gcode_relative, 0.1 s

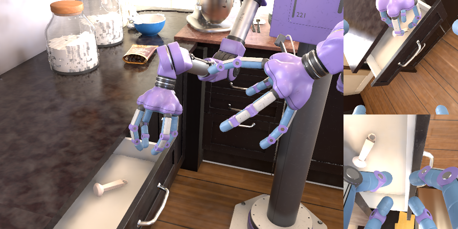R 753 -269 928, 45 2 -89, 43 87 24, 44, tips 0 -32 179, 32 0 179, 0 32 179, -32 0 179. L 731 -6 1137, 16 -73 -67, -99 -16 -7, 195, tips 0 110 179, 110 0 179, 0 -110 179, -110 0 179. Camera 1448 279 1555, -71 -48 -51, -56 83 0

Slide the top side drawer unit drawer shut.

T1 G91 G1 X-14.2 Y18.8 Z-2.8 A0.2 B2.7 C0.1 S44.4
